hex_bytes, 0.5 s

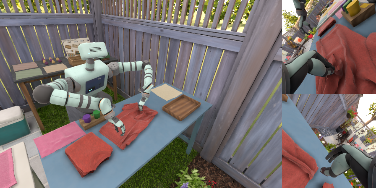R -100 657 600, 7 100 -5, 82 -9 -57, 26, tips 13 20 104, 18 58 105, 3 59 105. L 32 725 908, -1 100 1, 37 0 93, 0, tips 11 -36 104, 18 -40 105, 4 -35 104. Base. Camera 775, 2 53 85, 100 -4 0

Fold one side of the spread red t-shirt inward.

800800800800800800AD78008008008008008008008008008A694484D8017E1500FFF800800800800800800800800800800800800
